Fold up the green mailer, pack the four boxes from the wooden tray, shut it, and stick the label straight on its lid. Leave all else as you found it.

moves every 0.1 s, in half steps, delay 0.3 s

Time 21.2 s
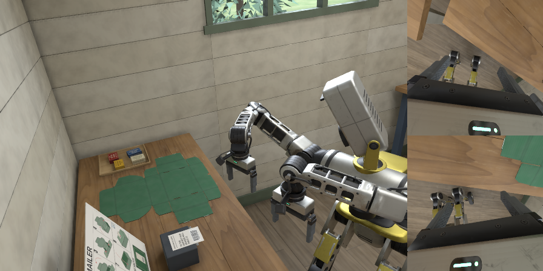C527 R519680495500600500436500576110e542635563 L549673425500600500435500576110e610630388

hold
R500498500 L500498500
R500490500e500490500 L500490500e500490500
R500478500e500478500 L500478500e500478500
R500468500e500468500 L500468500e500468500
R500462500e500462500 L500462500e500462500
R500454500e501456498 L500454500e499456502
R500448500e501452498 L500448500e501454503
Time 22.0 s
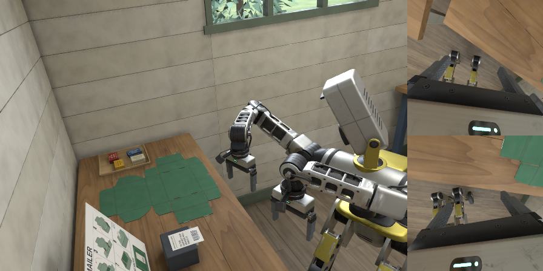C527 R519676495500600500436500576110e542630563 L549670425500600500435500576110e610626388

R500450500e501454498 L500450500e501456503
R500460500e500460500 L500460500e500460500
R500462500e500462500 L500462500e500462500
R500464500e500462500 L500464500e500462500
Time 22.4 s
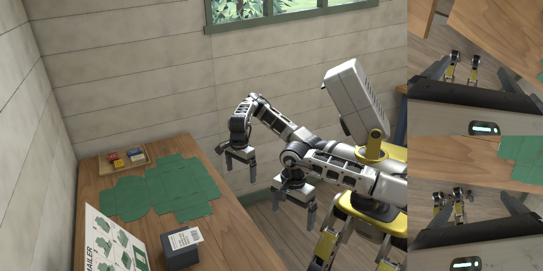C527 R519666495500600500436500577110e543620562 L549659425500600500435500576110e610616389

R500460500e500460500 L500460500e500460500
R500462500e500460500 L500460500e500460500
R500464500e500462500 L500462500e501462498
R500460500e500462500 L500462500e500462500
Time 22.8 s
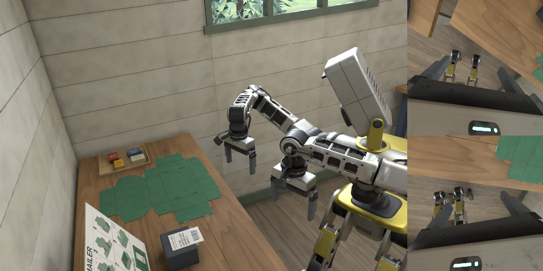C527 R519657495500600500436500576110e543612562 L549651425500600500435500576110e610608389

R500460500e500462500 L500462500e500462500
R500464500e500462500 L500462500e500462500
R500462500e500462500 L500462500e500462500
R500462500e500462500 L500464500e500462500
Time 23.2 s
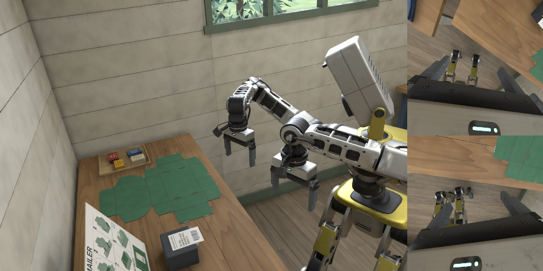C527 R519648495500600500436500576110e543603562 L549642425500600500435500576110e610599389

R500462500e500462500 L500462500e500462500
R500462500e500462500 L500462500e500462500
R500464500e500462500 L500462500e500462500
R500464500e500462500 L500464500e500462500
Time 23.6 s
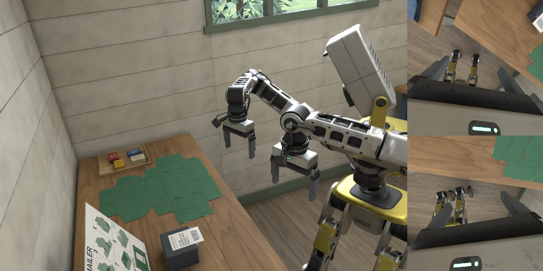C527 R519640495500600500436500576110e543595562 L549634425500600500435500576110e610591389

R500462500e500462500 L500462500e500462500
R500462500e499464502 L500464500e499462497
R500466500e497462501 L500466500e499462497
R500472500e497464501 L500470500e500462496
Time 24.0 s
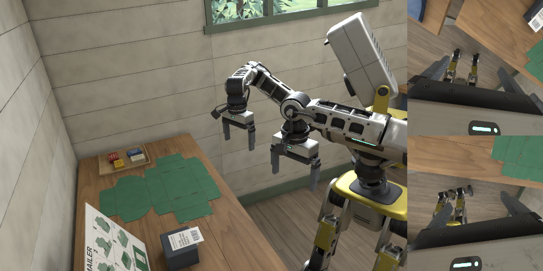C527 R519632495500600500436500576110e543587562 L549625425500600500435500576110e610582389

R500480500e499476502 L500480500e499474497
R500490500 L500490500
hold
hold
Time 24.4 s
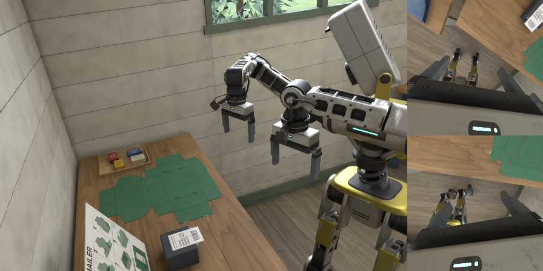C527 R519625495500600500436500576110e542580563 L550618425500600500435500576110e610575388

hold
hold
hold
B500500498
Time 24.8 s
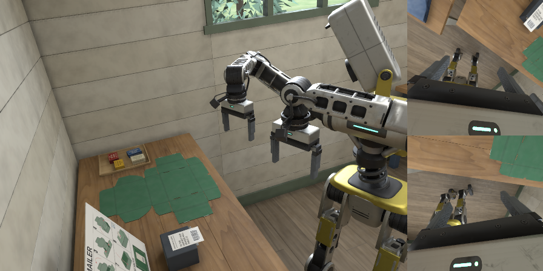C527 R519624495500600500436500576110e542579563 L550618425500600500435500576110e610575388

B499500493
L500500500 B499500487
B498500481
B497500474
B497500468
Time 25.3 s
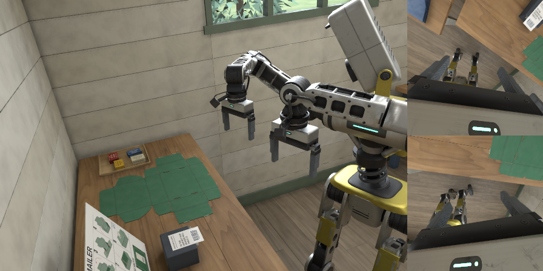C527 R520624498500600500437500578110e544579565 L549618427500600500437500578110e609575389

R501500503 B496500463
L499500502 B496500457
B495500452
B495501447
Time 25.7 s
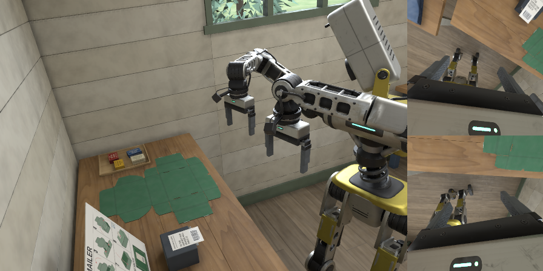C527 R523624509500600500445500583110e553580574 L545618436500600500444500583110e601575393

B494501442
R502498501 B493500437
B493500433
B493500430
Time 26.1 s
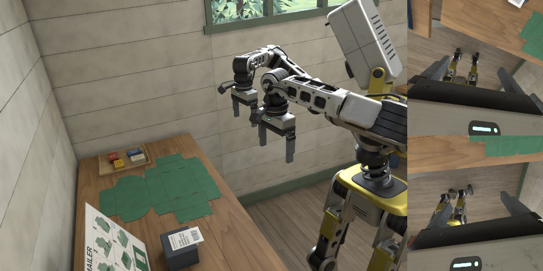C527 R531624528500600500459500591110e571580587 L541618452500600500458500591110e590575401

L500500500 B493501426
B492501423
B492501421
B492500419
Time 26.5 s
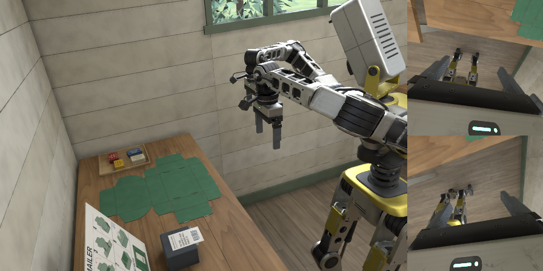C527 R546624551500600500479500598110e598580600 L540618475500600500479500598110e576575414

B492500417
B491501416
B491501416
B491501415
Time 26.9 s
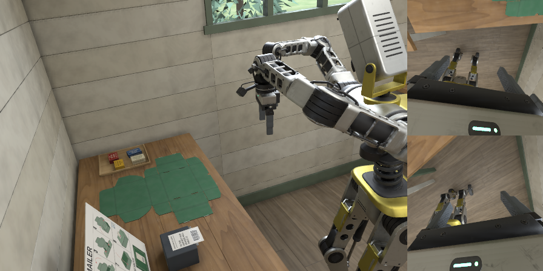C527 R569624572500600500503500600110e632580607 L545618500500600500503500600110e565575432

R500500500 B492500415
B492500416
B492501418
B491501419
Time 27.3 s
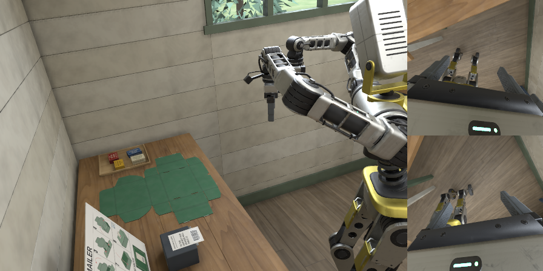C527 R598624588500600500529500596110e668580605 L556618524500600500529500596110e558575453

B492501421
B492500424
B493500427
B493500430
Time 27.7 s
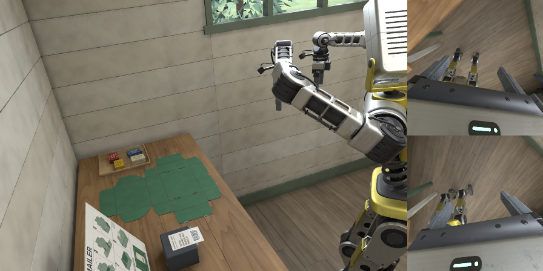C527 R629624595500600500552500586110e700580595 L573618544500600500551500586110e557575475

B493501433
B493501438
B494501443
B495500447
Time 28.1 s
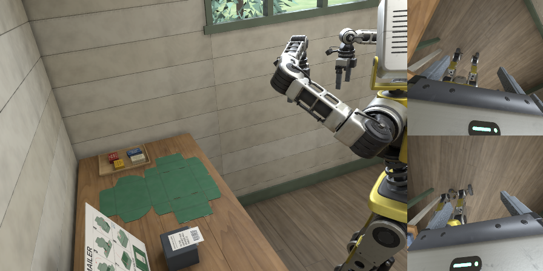C527 R657624596500600500569500573110e726580580 L590618558500600500569500573110e560575493

B496500452
B496500458
R497500501 B496500463
L498500499 B497500469
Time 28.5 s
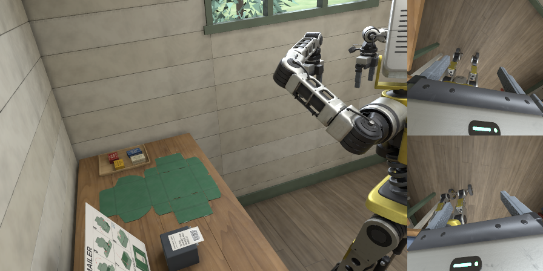C527 R677624592500600500580500560110e743580565 L606618565500600500580500561110e566575507

B497500475
B498500481
B499500487
R498500499 L498500499
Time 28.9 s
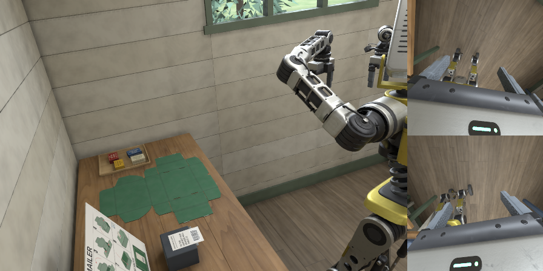C527 R689624588500600500585500552110e752580555 L615618569500600500585500553110e570575514

hold
hold
hold
hold
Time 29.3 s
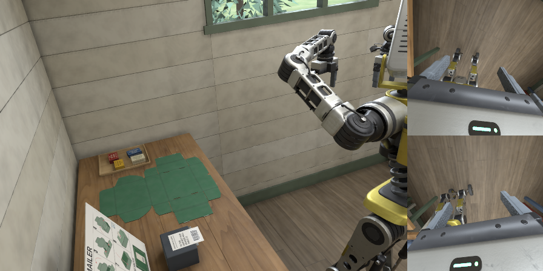C527 R691624587500600500586500550110e754580553 L617618569500600500586500551110e570575516

hold
L500502500
L502506501500504500500
L503512502501506498500
L503520502501508498500e492522509
L505524503501512498500e490532513
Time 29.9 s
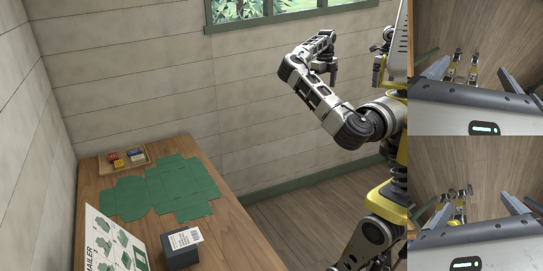C527 R691624587500600500586500550110e754579553 L617618569500600500586500550110e570575516

L507530504502514497500e489538515
L509534505503516495500e487542514
L511538504503520495500e487546514
L514542504504520493500e486556515
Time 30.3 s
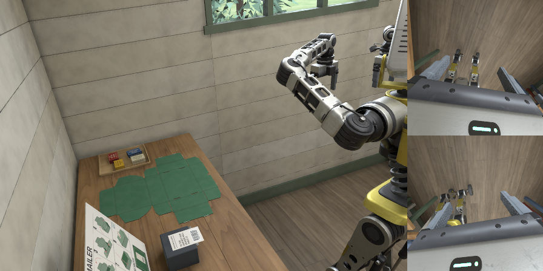C527 R691624587500600500586500550110e754580553 L618623570501600501590498544110e568581518

L515544506507522492500e488566516
L517546507509522489500e485568510
L519546507512522488500e489576510
L519544507512520488500e490582506
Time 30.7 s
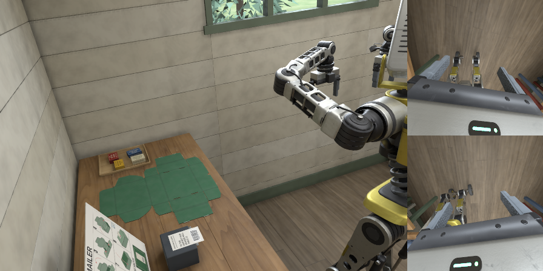C527 R691624587500600500586500550110e754579553 L621631571506600503595493530110e565593521

Re499500502 L518544508514520488500e492586502
L516542509518518485500e493590496
L513538510519516483500e495598488
L510536511521512484500e500598484
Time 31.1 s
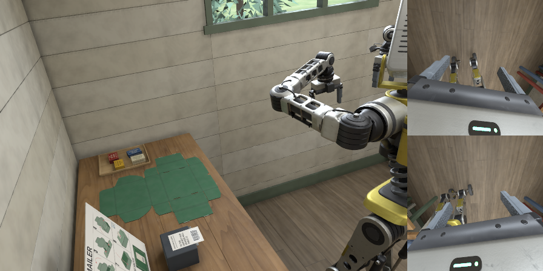C527 R691624587500600500586500550110e754580553 L625641572516598510598483513110e563611523

L506536510521508484500e504598477
L500534512522504485500e507598469
L490532513524498486500e511596462
L480532511523494488500e515596455
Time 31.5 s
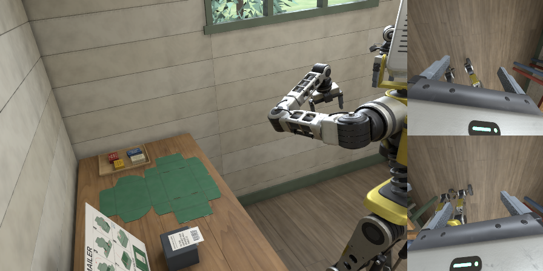C527 R691624587500600500586500550110e754580553 L627650575529593522596471499110e563632519

L469534510521490492500e519592448
L461536507520486493500e523586441
L452540502520484498500e526582436
L443542494518480501500e528576433
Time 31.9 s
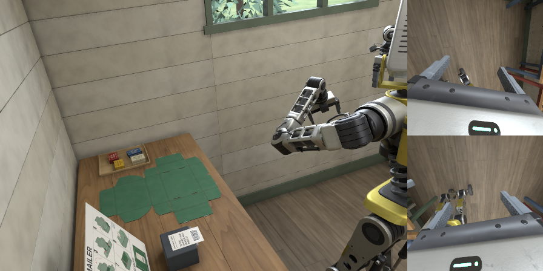C527 R691624587500600500586500550110e754580553 L624657577537585538592462495110e566653509

L435544488514478504500e530568429
L428548481510476506500e531558428
L423552473507474509500e532552426
L422552466503474511500e532544426
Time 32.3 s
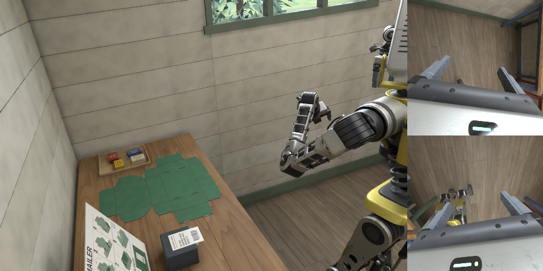C527 R691624587500600500586500550110e754580553 L613665577532578554592461501110e572670495

L423550457501474514500e533536429
L424548451498474515500e532530430
L427546446495476516500e530524434
L431542443494478518500e529518438
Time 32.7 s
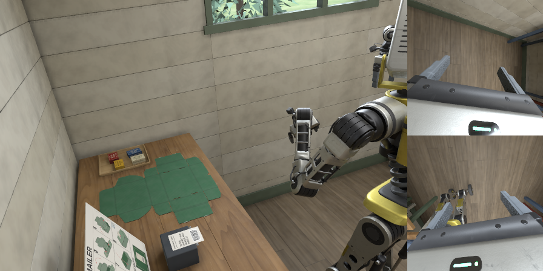C527 R691624587500600500586500550110e754580553 L596676570516577562593467517110e579679478

L437538442493480517500e527514442
L443534443493482517500e524510447
L451528446491486516500e520506454
L458524450492488514500e519504460
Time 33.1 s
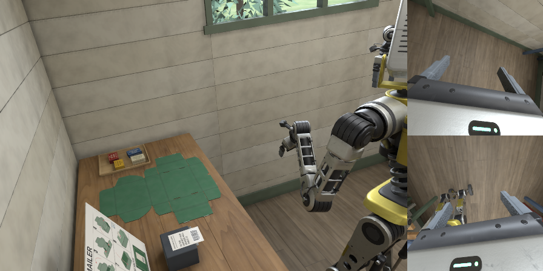C527 R691624587500600500586500550110e754580553 L581686558495580560592479534110e585684464

L465518456493488512500e518502466
L473514463492490509500e513500473
L479510472493494508500e509500480
L486508480497496505500e505500487
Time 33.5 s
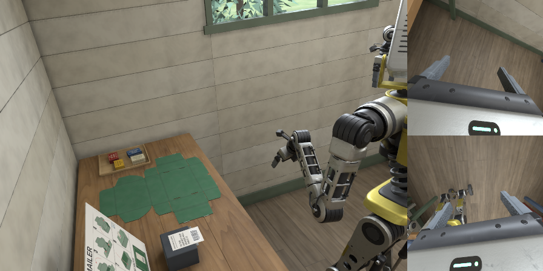C527 R691624587500600500586500550110e754580553 L570692546481582554589491545110e589685455

L492504490e504500493
hold
hold
hold
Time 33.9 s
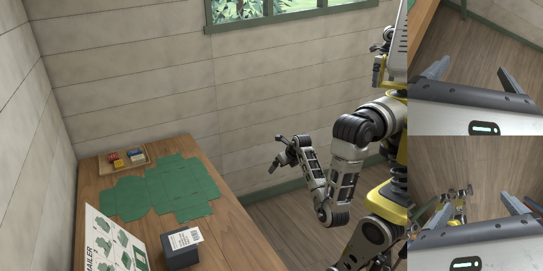C527 R691624587500600500586500550110e754580553 L566694541474582551587497549110e591685451

hold
R496502500499502502500
R489506498498506508500
R480512498496510514500
R473516495493512519500
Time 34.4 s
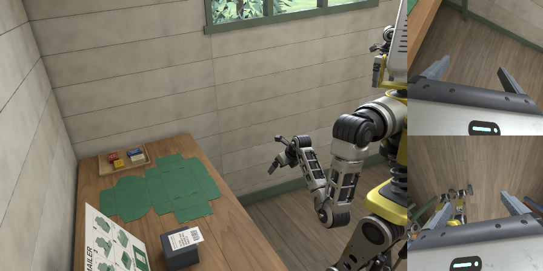C527 R691624587500600499587501550110e754580553 L566694541474582551587497549110e591685451

R462518494489518526500
R452520491485524530500
R443518490481528536500e511532504
R434514489476532541500e514540504
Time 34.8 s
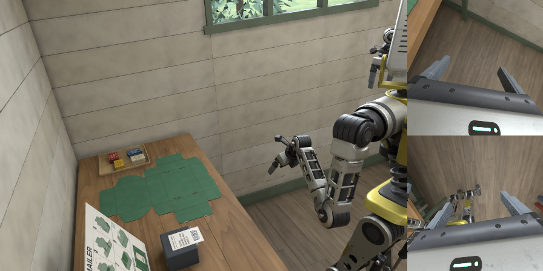C527 R685628586485599495590516541110e755584554 L566694541474582551587497549110e591685451

R428508488471538546500
R424500490464542549500
R421490493456546551500
R421480496446550552500
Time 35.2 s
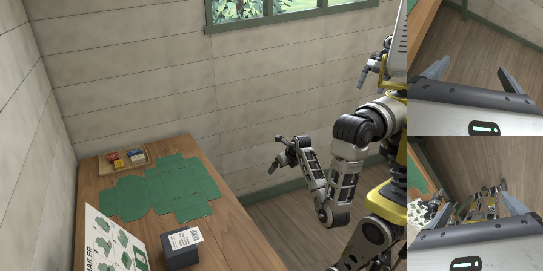C527 R671631584455588486587547512110e758593556 L566694541474582551587497549110e591685451

R425470502438552554500
R430462512428552555500
R437456524418552556500e501580498
R449452535410552559500e497594494
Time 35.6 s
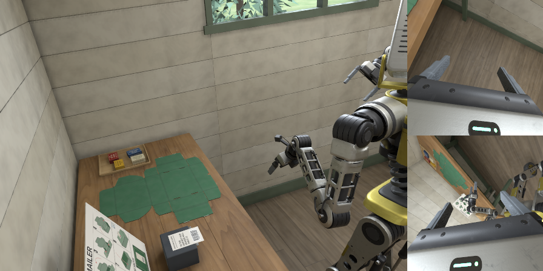C527 R654627583420556481559570460110e760608557 L566694541474582551587497549110e591685451

R461454547401550558500e488598493
R476462560394546558500
R488476567388540560500
R501496573384536559500
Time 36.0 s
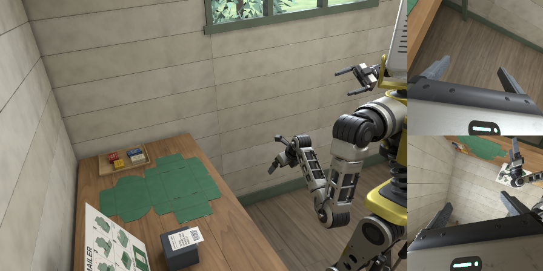C527 R643617590400508495507537407110e759625556 L566694541474582551587497549110e591685451

R509518575381534560500
R513542573380530562500
R514566564380528562500e458588469
R513586554381526560500e456578468
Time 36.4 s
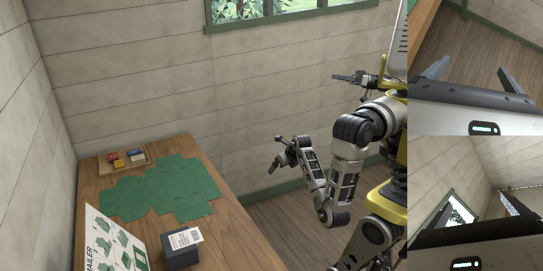C527 R642616605409476533483449416110e754644552 L566694541474582551587497549110e591685451

R512602539387526559500e453572465
R507618523390528554500e451566464
R501626505394528549500e450560463
R495626485399528545500e448554462
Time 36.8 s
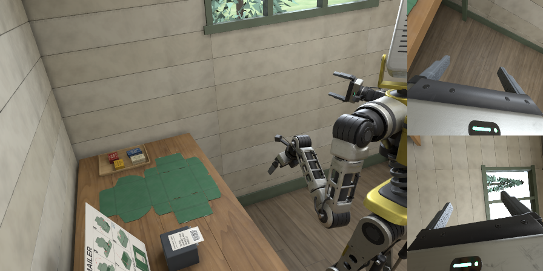C527 R645634617429486569510401490110e744662545 L566694541474582551587497549110e591685451

R489622468405528539500e446548461
R489612456415528531500e447540464
R495598453426530524500e450534466
R500584453437530516500e453530470
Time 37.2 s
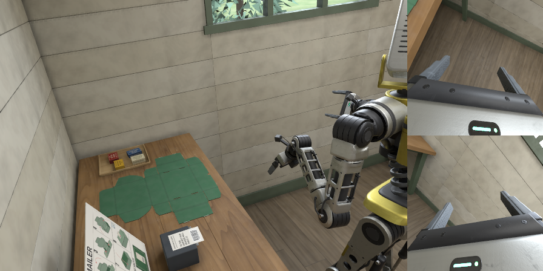C527 R644661614444523579547430554110e733674537 L566694541474582551587497549110e591685451

R504570454445530512500e453526473
R505560452449528507500e455520474
R503552451455524506500e459516476
R501544452460522505500e462514478
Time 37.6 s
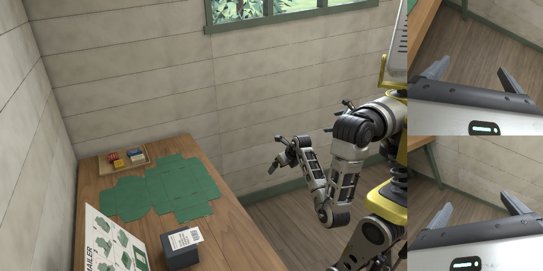C527 R643680604456554571568469566110e722681529 L566694541474582551587497549110e591685451

R500536453464520502500e466512482
R499528458469516501500
R500522465476514502500
R498518471480510502500
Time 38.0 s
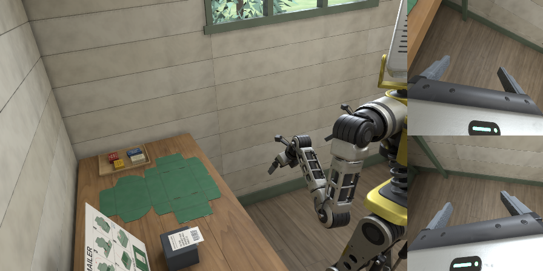C527 R644689593464573558580492559110e714684524 L566694541474582551587497549110e591685451

R500512477484508500500
R499508486489506498500
R500502493
hold
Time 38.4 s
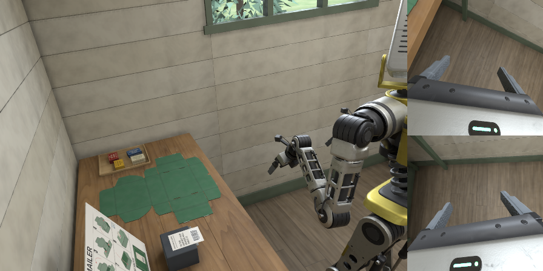C527 R644693587468582548585502553110e710685521 L566694541474582551587497549110e591685451

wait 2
B501500500
B506500500
B514500501
B522500501
